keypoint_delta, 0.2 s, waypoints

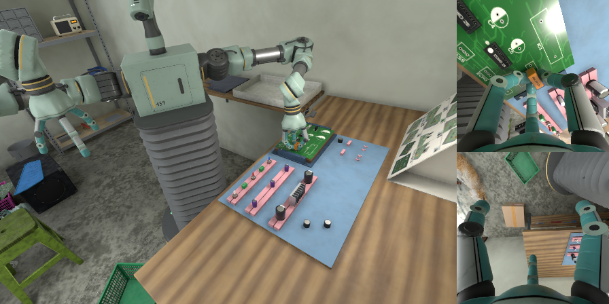R -468 306 531, 0 100 0, 96 0 28, 142, tips 0 -82 147, 71 41 147, -71 41 147. L 210 568 765, 9 99 -12, 76 -15 -63, 5, tips 0 15 146, 6 -7 142, -6 -6 142. Base. Camera 624, -7 59 80, 99 12 0

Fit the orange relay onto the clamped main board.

R500500500499501499499500499 L504499501495501503504499496t500485492i490509493m509509494 B500500500
